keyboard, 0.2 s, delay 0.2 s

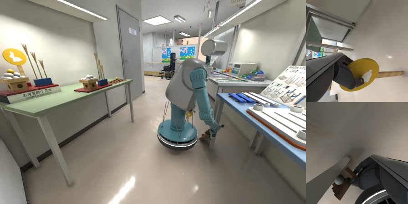R 618 786 997, 13 49 86, -1 87 -49, 7, tips 16 37 124, 22 60 125, 3 59 125. L 539 779 1529, -36 86 35, -69 1 -73, 14, tips 15 -32 124, 21 -61 126, 4 -61 126. Base. Camera 1036, -1 37 93, 100 1 0

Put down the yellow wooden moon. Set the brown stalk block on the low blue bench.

R> x7 L> s1
